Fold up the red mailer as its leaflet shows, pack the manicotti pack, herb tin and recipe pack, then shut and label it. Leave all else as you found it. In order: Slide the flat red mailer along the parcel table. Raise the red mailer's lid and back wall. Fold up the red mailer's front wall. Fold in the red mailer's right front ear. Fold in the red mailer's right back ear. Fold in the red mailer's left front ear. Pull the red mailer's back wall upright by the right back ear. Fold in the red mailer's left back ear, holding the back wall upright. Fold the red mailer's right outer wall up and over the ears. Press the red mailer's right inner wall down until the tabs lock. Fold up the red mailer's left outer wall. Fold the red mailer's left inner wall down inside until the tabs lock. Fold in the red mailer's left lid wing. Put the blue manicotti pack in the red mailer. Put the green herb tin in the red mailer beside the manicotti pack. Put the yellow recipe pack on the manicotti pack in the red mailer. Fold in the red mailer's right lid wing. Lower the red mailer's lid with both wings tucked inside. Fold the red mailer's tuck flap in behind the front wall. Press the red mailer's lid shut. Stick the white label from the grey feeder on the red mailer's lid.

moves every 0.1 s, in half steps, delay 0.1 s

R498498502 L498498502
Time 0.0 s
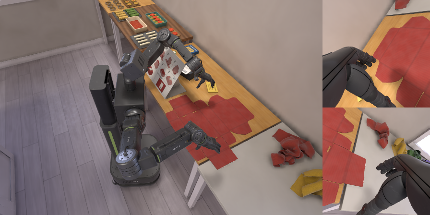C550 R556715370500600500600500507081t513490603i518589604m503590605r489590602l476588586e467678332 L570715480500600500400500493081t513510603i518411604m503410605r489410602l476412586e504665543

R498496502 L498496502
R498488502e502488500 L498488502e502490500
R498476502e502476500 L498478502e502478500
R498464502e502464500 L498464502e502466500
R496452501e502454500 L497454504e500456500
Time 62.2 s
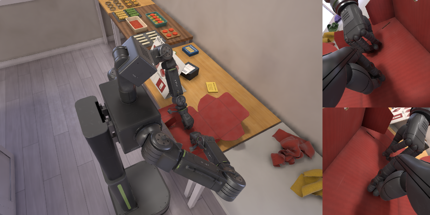C550 R547760404500600507469493595000t512553592i517532601m505531597r490542602l477544592e562683314 L539758426503600496439505579000t510463602i519462604m503458606r490458602l477456592e499659486

Rt495483510
L496520499t501495498i500501500m500501501
Rt495483510i506511504 Lt503480490i498509496m501505498
Ri506511503m494512506 Lt506468480i498516491m501508496
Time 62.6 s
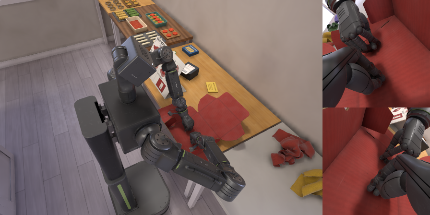C550 R547760403500600507469493595000t511554593i518533602m505532597r490542602l477544592e562682314 L540759425504600496439506579000t510463602i519462604m503461604r490458602l477456592e500659485

Rt495483510 Lt507467479i498517490m501508496
R499502496t495482509i507512504m495508503r500502500l500502500
R501470496t495475508i507520506m495514503r499510501l499507501
R505436497t494464507i507529506m495525503r499518501l499519501e507464485 Lt507469478i499516490
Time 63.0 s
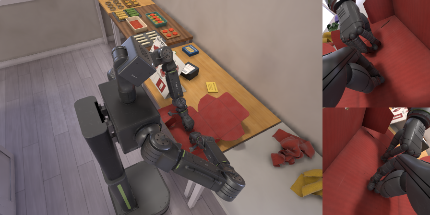C550 R547760403500600506469494595000t511548599i520536602m502540601r489543602l477544592e562682314 L540759425504600496439506579000t511460602i517464603m505460603r490458602l477456592e500659486

R512410500t494463504i503529501m495524502r500518500l499520500e509448481
R518404499t499477500i499518499m498518500l500514500e509444481 Li498516490
R525406496t502490499i497509499m500510500r501505499l501508499e506448479
R534412492500498500500t503498500i497502500m500506500r501506499l501505499e504452480
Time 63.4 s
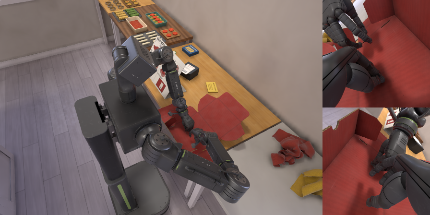C550 R549745403500600506469494595044t506510605i525568605m498566603r488562603l476565593e564673310 L540759425504600496438506579000t511460602i517464603m505460603r490458602l477456592e500659485

R545422486500496498500t503501500i497499500
R558438480499492494500t503501500i497499500r501504500 Lt507469479
R572460472497486491500i497499500
R581478466498484489500t502501500i498499500
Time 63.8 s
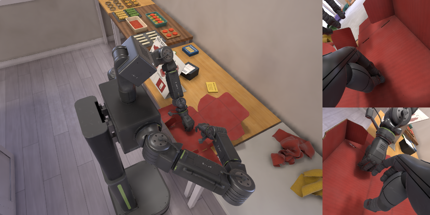C550 R558732400502600506466495594047t510510604i521568605m498571603r489566602l477569592e563667306 L540759425504600496439506579000t511460602i517464603m505460603r490458602l477456592e500659485

R586488463498482487500
R573502468498484487500i499499500
R546524482
R519544493t501501500
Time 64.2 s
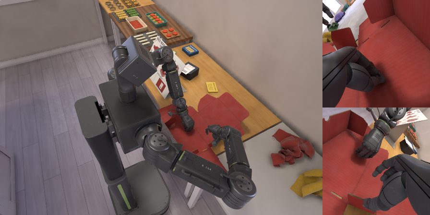C550 R572731394508599506457498590046t511511604i519567605m498571603r489566602l477569592e562666304 L540759425504600496438506579000t511460602i517464603m505460603r490458602l477456592e500659486

R504556499
R500558502
R500560502
R500550502i499499500
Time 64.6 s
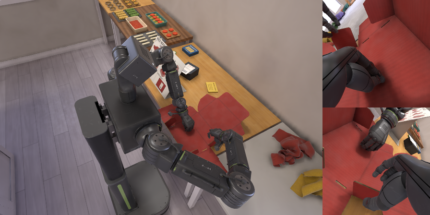C550 R573740394509599506456499590045t512512604i519567605m498571603r489566602l477569592e562671306 L540759425504600496439506579000t511460602i517464603m505460603r490458602l477456592e500659486

R500532500
hold
hold
Rt501505500i500495500m500499500r500495500l500495500
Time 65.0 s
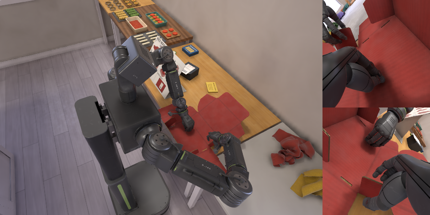C550 R573745394509599506456499590044t512512604i518566605m498571603r489566602l477569592e562673307 L540759425504600496439506579000t511460602i517464603m505460603r490458602l477456592e500659486

hold
Ri500495500r500495500l500495500
Rt500504500i500495500m501499500r500495500l500495500
Rt500504500i500494500m502498501r500495500l500495500
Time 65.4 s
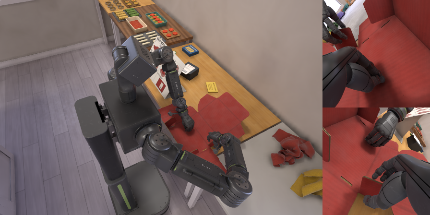C550 R573745394509599506456499590037t513516604i518561605m499570603r489561602l476563592e562673307 L540759425504600496439506579000t511460602i517464603m505460603r490458602l477456592e500659486

Rt500504500i500494500m502498501r500495500l500495500
Rt500504500i500494500m502503501r500495500l500495500
Rt500504500i500494500r500495500l500495500
Rt500504500i500494500r500495500l501494500
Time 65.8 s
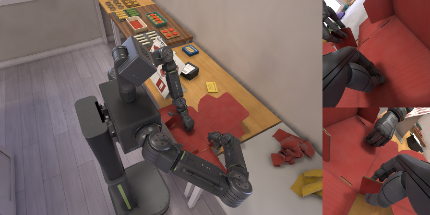C550 R573745394509599506456499590029t513521605i518554606m501570604r489555602l476557592e562673307 L540759425504600496439506579000t511460602i517464603m505460603r490458602l477456592e500659486

Rt500504500i500494500m501501501r500495500l501494500
Rt500504500i500494500r500495500l500495500
Rt500504500i500494500m501500500r500495500l500495500
Rt500504500i500494500m501500500r500495500l500495500
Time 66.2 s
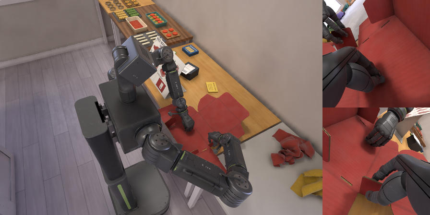C550 R573745394509599506456499590022t513525605i518547606m502572605r489549602l477550592e562673307 L540759425504600496439506579000t511460602i517464603m505460603r490458602l477456592e500659486

Rt500504500m501500500r500495500l500495500
Rt500505500r500496500l500496500
Rt500505500
Rt500506498i500496499m500498500r501507500l500508500
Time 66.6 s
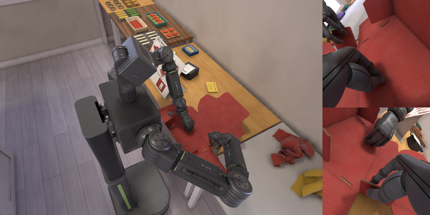C550 R573745394509599506456499590016t513529605i518543606m503572605r489544603l477545592e562673307 L540759425504600496439506579000t511460602i517464603m505460603r490458602l477456592e500659486

Rt502521490i499487494m500493499
Rt505533480i498480489m500489498r501506499
Rt505535478i498476487m501490498
Ri500473485m501492499r500494498l500499500
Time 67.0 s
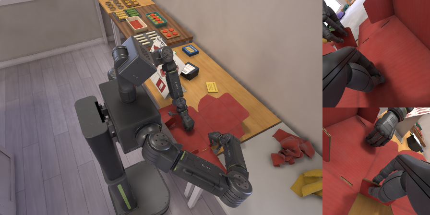C550 R573745394509599506456499590007t512535603i516544606m503564604r490551602l477553592e562673307 L540759425504600496439506579000t511460602i517464603m505460603r490458602l477456592e500659486

Rt505531481i498470483r500495498l500498500
Ri496468481m500496499l500497500
Rt505532480r500496499
hold
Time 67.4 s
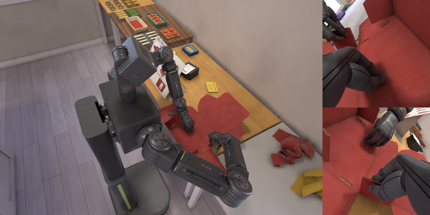C550 R573745394509599506456499590002t513536603i518545606m504557602r489548601l477550592e562673307 L540759425504600496439506579000t511460602i517464603m505460603r490458602l477456592e500659486

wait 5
Rt504532480i495468481r501495498
hold
R494502501498504498500
R480506500501512494500
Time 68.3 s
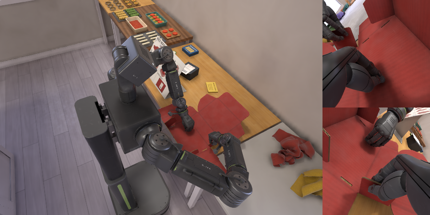C550 R573745394509599506456499590003t513535604i518544606m504557602r490547601l477550592e562673307 L540759425504600496439506579000t511460602i517464603m505460603r490458602l477456592e500659486

R468510498501518492500
R460516499504522491500
R458520499504524491500
R457526500504524491500
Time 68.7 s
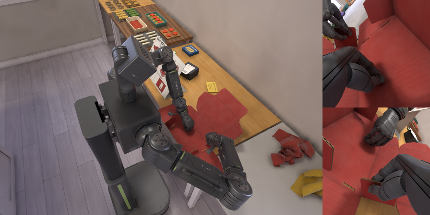C550 R568747394516599506468500595002t513535603i518543606m504557602r490547601l477550592e561672304 L540759425504600496439506579000t511460602i517464603m505460603r490458602l477456592e500659485

R459528505503524492500e477548484
R460532509503524492500t506533479r500496499l501497499e453592477
R463534512504526491500e425630474
R470536511504528489500e402646478
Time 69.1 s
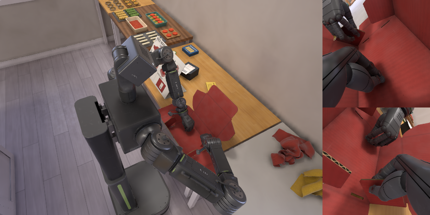C550 R561751395522597505481499598003t512535603i518544606m504557602r490545601l477548591e554685300 L540759425504600496439506579000t511460602i517464603m505460603r490458602l477456592e500659486

R477538504502524490500e403628487
R486538500501516494500e428586495
R492534501t507533479i495468480r501500500e457548500
R496524501
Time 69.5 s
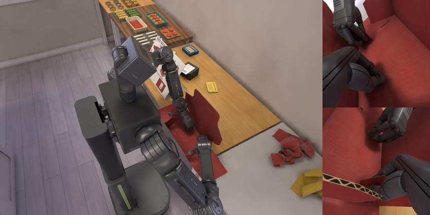C550 R559756395528596504493498600003t512535603i518544606m504557602r490545601l478547591e542701298 L540759425504600496438506579000t511460602i517464603m505460603r490458602l477456592e500659485

Rt507535476i496473484r500499500
hold
Ri496473485r500498499
hold
L491502506497498504500
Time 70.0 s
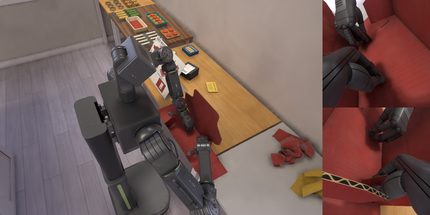C550 R559756395528596504493498600002t511536603i518545606m504557602r490545601l478547591e541702298 L540759425504600496438506579000t511460602i517464603m505460603r490458602l477456592e500659485

L486468520495492505500
L474444544490482508500m499510495
L460438576484468509500
L446452596478456512500
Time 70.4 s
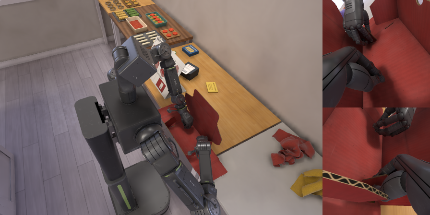C550 R559756395528596504493497600002t511536603i518545606m504557602r490545601l478547591e541702298 L536752431501600492431506572000t511458601i518463603m503458605r490458602l477456592e493654492

L443468604473448514500
L450478599472444511500
L461490584472440507500
L469498572473438505500t506477485i498513492m502509495
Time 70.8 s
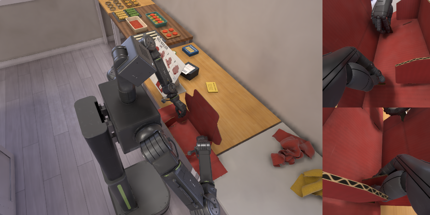C550 R559756395528596504493498600002t511536603i518545606m504557602r490545601l478547591e541702298 L527747447500597476411511545000t511457601i518463603m502458605r490458602l477456592e468655504

L474502564473438503500t504484491i499509496m501507497
L475502563471438501500t502492495i500504498m501505498
L477502563472438499500t501501499i502500500m502502499
L485504562472438499500t501505501i502498501m502501500
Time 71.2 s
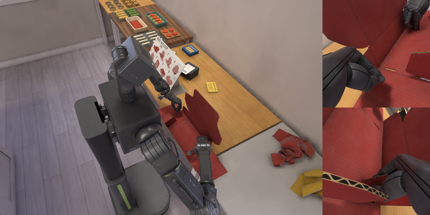C550 R559756395528596504493498600002t511536603i518545606m504557602r490545601l478547591e541702298 L523747458511592462401515507000t511458601i519462604m502458605r490458602l477456592e447664507

L497506560474438497500t500504501i501497501m501501500e417546489
L514508559472438495500e444546486
L529508556473438493500t499503500
L549510554473442491500i501498501
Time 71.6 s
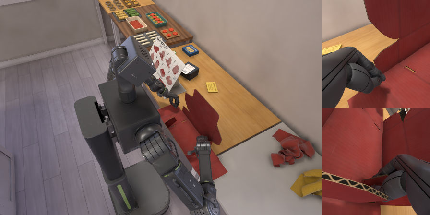C550 R559756395528596504493498600002t511536603i518545606m504557602r490545601l478547591e541702298 L525748468528584454406514468000t511461601i519462604m503459605r490458602l477456592e435672505

L576514550477448494500t499502500
L597516540481460495500i502497501
L604518519485472495500t498502500
L592518488487488494500
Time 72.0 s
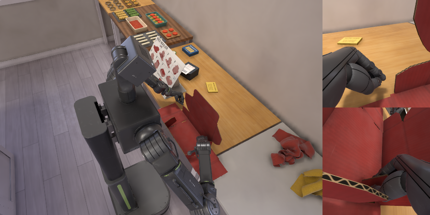C550 R559756395528596504493498600002t511536603i518545606m504557602r490545601l478547591e541702298 L539750475543577453418511443000t511461601i520462604m503459605r490458602l477456592e442680503

L569518455490502490500i501497501e556548482
L536514437494516489500t498502500
L501512435496528487500m500499500
L469508446500540488500t498502500
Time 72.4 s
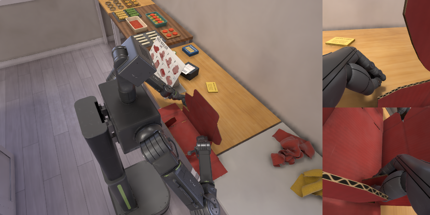C550 R559756395528596504493498600002t511536603i518545606m504557602r490545601l478547591e541702298 L548752466545572447416514448000t511462600i520462604m503459605r490458602l477456592e448688500

L445506456506552491500i502497501
L434502462512560492500t497503500
L438502462520562491500i502496501
L450500461528560491500
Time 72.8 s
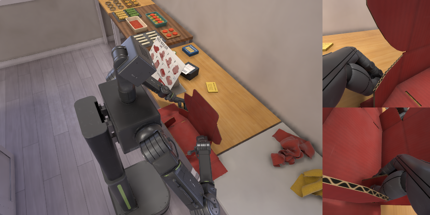C550 R559756395528596504493498600002t511536603i518545606m504557602r490546601l478547591e541702298 L537753459530574439405521479000t511462600i521461605m503459604r490458602l477456592e440691499

L463500457536556490500i501497501
L475500449541550485500m500501501r500502500l500504500
L483502436545544477500m500499501r499500500l501500500
L497504424544534469500l501500500
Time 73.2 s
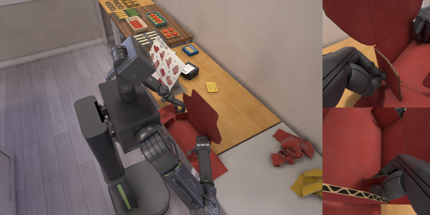C550 R559756395528596504493498600002t511536603i518545606m504557602r490546601l478547591e541702298 L531753451519585451406530514000t511464600i519464604m503460605r490459602l476458592e442687501

L516504411539524464500r500499500e588472510
L536504413538514460500l500499500e608478501
L553506420538508456500e614494488
Rt508535477i496471484l498503501 L552508434535504462500
